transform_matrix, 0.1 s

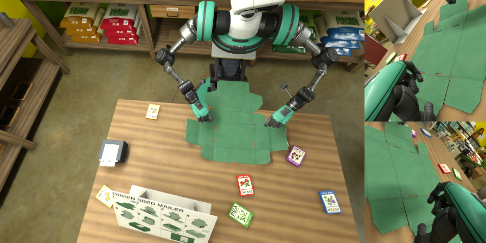R 523 -161 840, 10 10 -99, 65 75 14, 28, tips 16 17 107, 16 77 108, 6 43 74, -10 40 66, -21 39 60. L 519 202 843, 10 -10 -99, -68 72 -14, 28, tips 16 -17 107, 16 -76 108, 6 -43 74, -10 -40 66, -21 -39 60. Base. Camera 969 -195 1778, -40 -8 -91, -12 99 -4
right matrix: -0.755 0.649 0.098 0.523 0.656 0.749 0.097 -0.161 -0.010 0.138 -0.990 0.840; gripper: 0.028; thumb: 0.016 0.017 0.107; index: 0.016 0.077 0.108; middle: 0.006 0.043 0.074; ring: -0.010 0.040 0.066; little: -0.021 0.039 0.060
left matrix: -0.722 -0.684 0.103 0.519 -0.691 0.715 -0.101 0.202 -0.005 -0.145 -0.989 0.843; gripper: 0.028; thumb: 0.016 -0.017 0.107; index: 0.016 -0.076 0.108; middle: 0.006 -0.043 0.074; ring: -0.010 -0.040 0.066; little: -0.021 -0.039 0.060
base: 0.000 0.000 0.000

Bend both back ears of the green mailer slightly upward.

right matrix: -0.756 0.649 0.089 0.510 0.655 0.749 0.099 -0.162 -0.002 0.133 -0.991 0.839; thumb: 0.017 0.017 0.107
left matrix: -0.723 -0.684 0.095 0.506 -0.691 0.715 -0.104 0.203 0.003 -0.141 -0.990 0.840; thumb: 0.017 -0.017 0.107; index: 0.016 -0.077 0.108
